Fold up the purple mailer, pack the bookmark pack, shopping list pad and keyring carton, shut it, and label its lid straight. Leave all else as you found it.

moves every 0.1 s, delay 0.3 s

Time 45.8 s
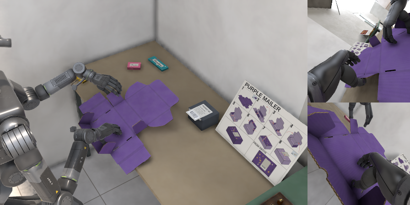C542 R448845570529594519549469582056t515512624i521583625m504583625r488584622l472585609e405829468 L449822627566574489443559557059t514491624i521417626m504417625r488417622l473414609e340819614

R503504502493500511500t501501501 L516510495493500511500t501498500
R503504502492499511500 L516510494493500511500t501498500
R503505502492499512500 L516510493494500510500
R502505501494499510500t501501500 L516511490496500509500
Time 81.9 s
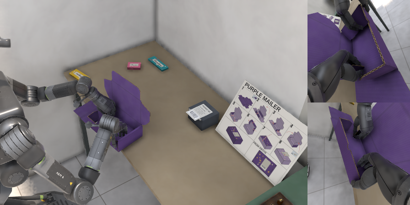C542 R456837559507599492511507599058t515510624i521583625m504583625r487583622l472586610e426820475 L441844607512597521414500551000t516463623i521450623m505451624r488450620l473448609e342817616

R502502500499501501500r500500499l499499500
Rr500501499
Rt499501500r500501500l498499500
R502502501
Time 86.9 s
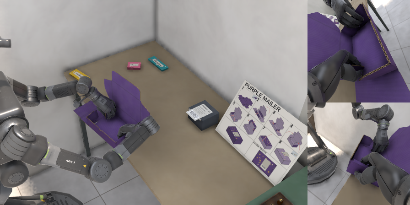C542 R465839556474596490431489572004t518541621i521560625m504560624r488563621l473561609e445803489 L441844607512597522414499551000t516463623i521450623m505451624r488450620l473448609e342817617

R501507503493499506500m500501500r500499500
R501511501496500502500t497504499i500499500m499500500l500499500
R501514501496500502500t498506498m500499500
R501515500496501503500t499503499i500497499
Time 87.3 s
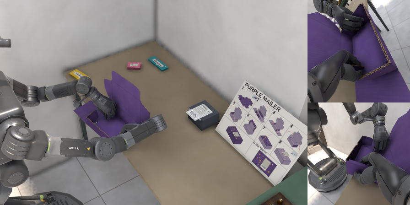C542 R465839557457586473432488572008t517538622i521560624m504560625r488562621l473560609e448791506 L441844607512597522414499551000t516463623i521450623m505451624r488450620l473448609e342817616

R500514499r500499500
R499510498496502503500e501501498
R499503496498502501500t498504499e503509481
R498499496499502501500e502510477
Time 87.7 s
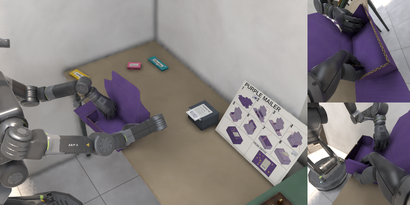C542 R466841557459587474430489571008t518537623i521560624m504560625r488561621l473559609e448788510 L441844607513597521414500551000t516463623i521450623m505451624r488450620l473448609e342817616

R498499497499502502500
hold
Rt501503500
hold
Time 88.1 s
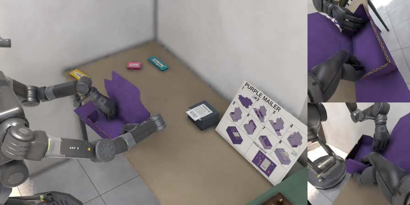C542 R465840557462589475431490571008t516537623i521560624m504560625r488560621l472559609e449791503 L441844607512597521414499551000t516463623i521450623m505451624r488450620l474448609e342817616

Rt502504499i499497500
Rm500499500 Lt501483494i499505498m500502499l499500500
R501502500498500503500t503505499 Lt501485495i499504499r500499501
R501502500496500504500i500496499m500498500 L497520501t501487496i500503500m500501500
R501506501496500504500 L498515501t501489497i500502500
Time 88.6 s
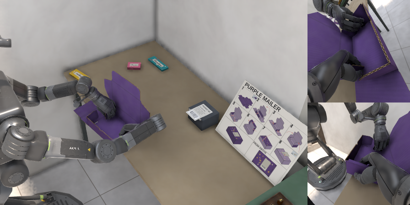C542 R465840557460588475431490572008t515537623i521560624m504560625r488560621l472559609e449792502 L441844607512597521414499551000t516463623i521450623m505451624r488450620l473448609e342817616

R501511500497500503500t503506498i500496499 L499509502t501489497i500501500
R501515499497501503500t502507498m500498499 L501503501t500490497
R500517498496501503500t498506498 L502498501m500501500
R499517497 L503497501t500492497i500502499
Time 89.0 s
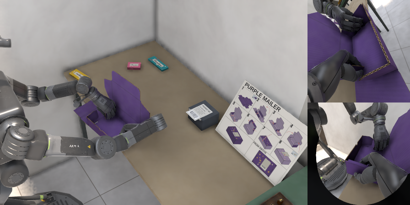C542 R465840557458586473431489572007t516537624i521558625m504559625r488560621l472559609e449789506 L441844607512597521414499552000t516463624i521450624m505451624r488449621l473448609e343817617

R498515496 Lt500493498i500504499
R497507495496503503500
R496499494498503502500
R496496494498503502500 Li500504498
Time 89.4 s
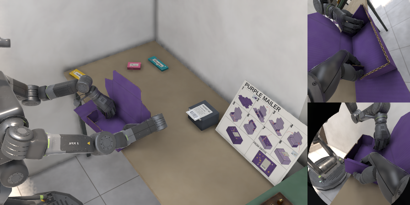C542 R466841558460588474430489570006t519536624i521558625m504557624r488560621l473559609e449787509 L441843607510597521414498552000t516462624i521448625m505449625r488449621l473448609e344816617

R496496496t498506498
Lm500503498
L498499499
R498499499500500501500
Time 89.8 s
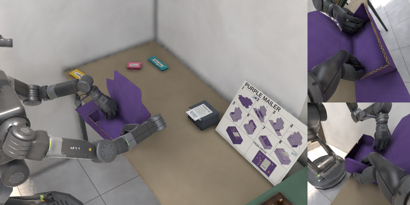C542 R466841558462589475431490571006t518537624i520558625m504557624r488560621l472559609e449792502 L441843607510597521414497552000t516463624i521448625m505449625r488449621l473448609e344817617

hold
hold
hold
hold
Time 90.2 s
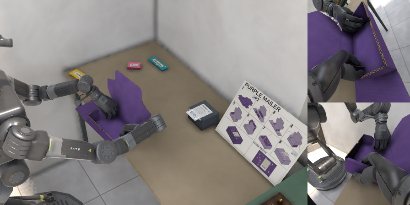C542 R465840557460588475432490572006t518537623i520558625m504558624r488560621l472559609e449792502 L441843607510597521414497552000t515463624i521449624m504449625r488449622l473448609e344817617

R498499499 L499500500
R497499498
Rt500505499i500496499 L498500500
R499499498
hold
R499499499
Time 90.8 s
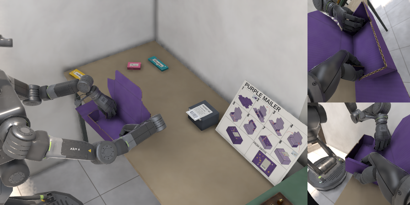C542 R465840557460588475432490572006t518537623i520558625m504558624r488560621l472559609e449793501 L441843607510597521415497552000t516463624i521449624m504449625r488449622l473448609e344816617

hold
R498498499501501497500t500503499i500497499m500499500 Lt502483494i499508497m500506497r500503499
R497497497504502491500t500501500i500501500m500501500 Lt504470486i499515493m500510495r500504498l500501500
R495497496506503486500t500499500r500501500l500501500 Lt506461478i498521489m501513493r501506497
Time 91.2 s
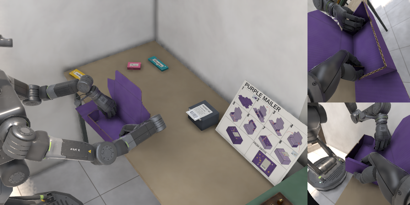C542 R465840556460588475432490572006t518537624i521559625m504558624r488560621l472559609e449793501 L441843607510597521415497552000t515463624i521449624m504449625r488448622l473448609e343817617

R494497495507504485500t500498500i500501500m500501500r500502500l500502500
R494497495507504485500t500497500i500501499m500501499r500503500l500503500 Lt506462478i502522488m503514492l500501500
R494496496508504484500t500496500i500502499m500502499r500504500l500504500 Lr501504498
R497496501506503485500t500495500i500504500m500503499r500505500l500505500 Li499523487l500501500
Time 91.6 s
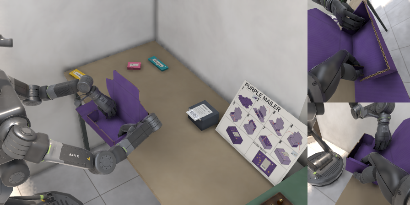C542 R464840556471594481433495574009t518537624i521561626m504560625r488561621l472560609e448797493 L441843607510597521415497552000t516460623i519449624m502449625r488450621l473449609e343817617

R503497508504501487500t498489500i500509500m500510500r500509500l500510500
R508497514503500488500t498485501i500513501m500514501r500512500l500513500 L500497500t502479491i500512494m501507496r500501500
R510497516502500489500t498484500i500514500m500515501r500513500l500513500 L500493500t499500500i501500500m499500500r500499500
R507500513501500491500t498489500l500510500 L499491499t500501500i500499500m500499500r500498500l500498500
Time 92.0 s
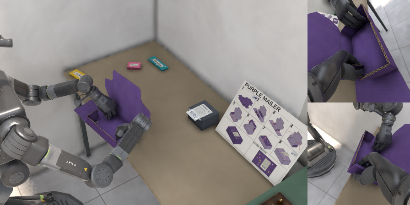C542 R464839556491599491436501577017t518532624i521565625m504564624r488566621l472565609e446802480 L441843607510597521415497552000t517460623i520448625m503450624r488451620l473450609e343817617

R504506508t499494500l500506500 L499494499t500501500i499499500m500498500r500498500
R501511503 Lt500501500i499498500m500498500r500497500l500497500
R500512500 Lt500502500i500498500m500497500r500497500l500496500
R499512499 L496488502497505500500t499508500i500491500m500489500r500491500l500491500
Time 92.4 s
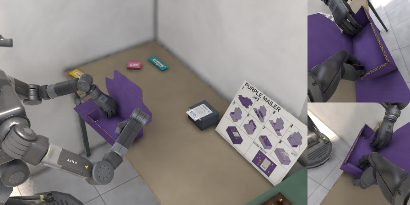C542 R468839561504600493436508577048t516516624i521579625m504579625r488579621l472580609e447801483 L441842607510597521414497552000t516463624i521447625m503449625r488450620l473449609e344816618

R499511500 L489468507491513501500t499511500i501488500m501486500r499486501l498487500
R499509499 L481453512484515499500r499487501l499488500
R499509499 L476450516477510497500t499504500l500491500
R500509498499500499500i500502501 L468463523477499495500t500502500i500497500m500497500r500496500l501494500
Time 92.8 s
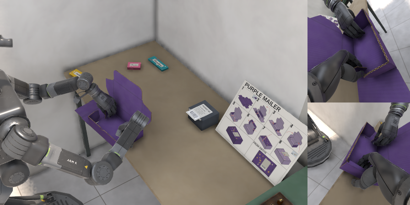C542 R468844562505600494436508577051t515513624i521580625m504580625r488581621l472582609e446803483 L440838607510598518417499556013t516468624i520441625m503441625r488443620l473442609e344815618

Rm499503501 L458480533483488492500t500507500i500492500m500493500r500492500l500491500e447509504
Ri500504501 L449495540489481490500t500510500i500490500m500490500r500490500l500490500e429514495
Ri500504501m499503501 L445502543492478489500r500492500l500492500e423512487
Rm500504501 L445510538496478488500e422512475
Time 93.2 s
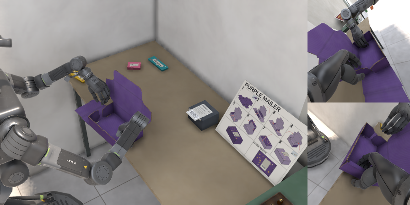C542 R468844563505600495436507577050t515513624i521578625m504578625r488581621l472582609e446803484 L430821614517598490422520559028t515475624i521432625m504432625r488432621l473429609e338811626

Ri500505501 L446521528500479487500e424514457
L446531519504478485500
Ri500506501 L447537514506477484500
Rm500504501 L451543510507479483500
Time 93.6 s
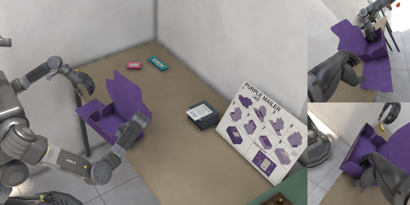C542 R468844563505600495436507577050t515513624i521578625m504579625r488581621l472582609e446803483 L408823630537592489414538533046t515484624i521423625m504423625r487422621l473420609e309816621

L461547508505483484500e477510423
Ri500506501 L476551505503488486500e501512438
L491551502501494487500
Ri500507501 L503545495500498489500e519510479
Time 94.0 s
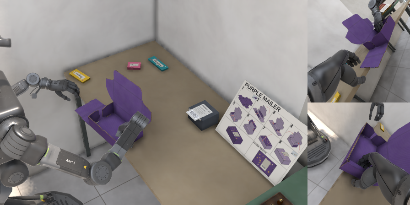C542 R468844562505600495436507577051t515513624i521579625m504580625r488581621l472582609e446803483 L389838635558581509419557512047t515484624i521423625m504422625r487422621l473420609e284821593

L514531486499500492500e509504493
L516518482e500500498
Ri500507501 L510507489e498500499
L503502496e498500500
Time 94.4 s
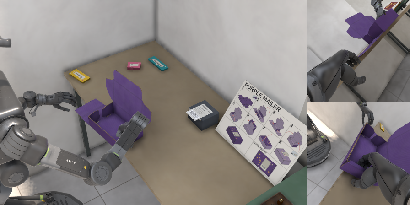C542 R468844562505600496436506577052t515513624i521579625m504581625r488581621l472582609e446803483 L386856635571569514430571506047t515484624i521423625m504422625r487422621l473420609e288826574

Ri500508501 Le499499500
Ri500508500 L501500501500500500500
R499510499m499501500 L501500501
Ri500509500
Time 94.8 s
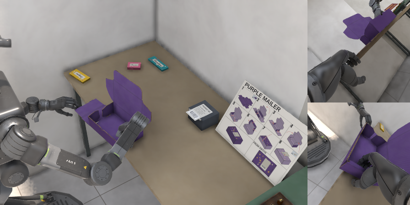C542 R468843562505600496436506577052t515513624i521579626m504581626r488581621l472582609e446803483 L390859631572568514431572506047t515484624i521423625m504422625r487422621l473420609e288826573

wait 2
Rm500500501 L502501501
hold
Ri501510500
L502500501
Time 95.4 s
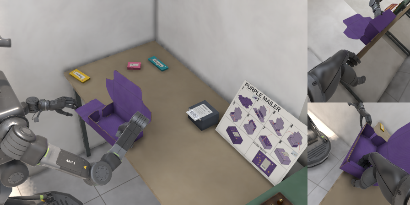C542 R468844562505600496436507577052t515513624i521579625m504582625r488581621l472582609e446803483 L389859631572568514431572506047t515484624i521423625m504422625r487422621l473420609e288826573

hold
Ri501511500m500499500
L501499500
R500512498 L504489492500498500500e491497496
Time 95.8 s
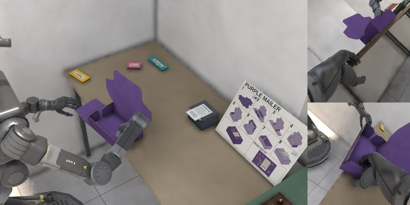C542 R468844562505600496436507577052t515513624i521579625m504581625r488581621l472582609e446803483 L390859631572568514431572506047t515484624i521423625m504422625r487422621l473420609e289826573

R500515498i500510500 L508477483500495500500e483492493
R500516498 L510466482498498501500e479490505
Rm500499501 L512461487495503501500i501498500e480488523
Ri500511501 L515461491494506502500i502497501e483488538
L516461492493508503500e487486544
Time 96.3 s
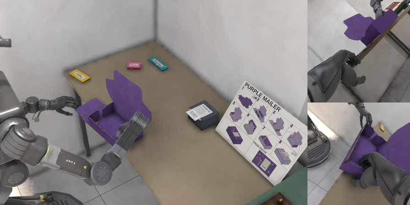C542 R468844563505600496436506577052t515513624i521580625m504581625r488581621l472582609e446803483 L391855628571568517431572504046t515484624i520424625m504422625r487422621l473420609e286825572

Ri500512501 L517463490493509503500
L519465487492510503500i500498500
L521467483492510504500
L522469482492510504500
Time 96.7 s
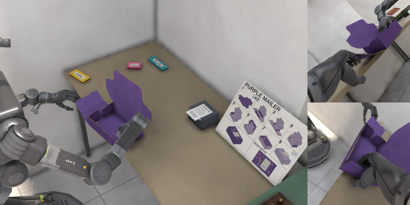C542 R468844563504600497436505577051t515513624i521579625m504580625r488581621l472582609e445803484 L396839623571571506429571503047t515484624i521422626m504422625r487422621l473420609e279820585

Ri499513501 L526475480495512505500i500499500
L529481478499513506500
L532485476501514507500
Ri499513500 L533488475501514507500
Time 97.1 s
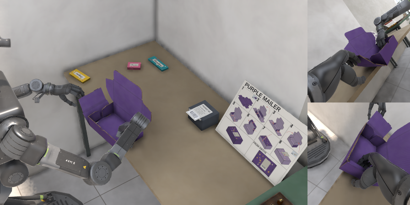C542 R468844563504600497436505577052t515513624i521579625m504580625r488581621l472582609e445803484 L403826616567574489426567506048t515484624i521422626m504422625r487422621l473420609e281816601

L534493477504516509500e550503524
Ri499514500 L533499479508517510500
L530505483511519512500
L525511487513520513500i500498500
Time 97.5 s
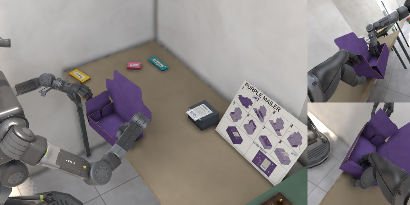C542 R468844563504600497436505577052t515513624i521579626m504581626r488581621l472582609e446803484 L414820606556579477423561520048t515484624i521422626m504422625r487422621l473420609e296817614

L520515492513521514500
L515518495512521514500
Ri499515499 L511521497513517516500i500497500
L509524497516512517500
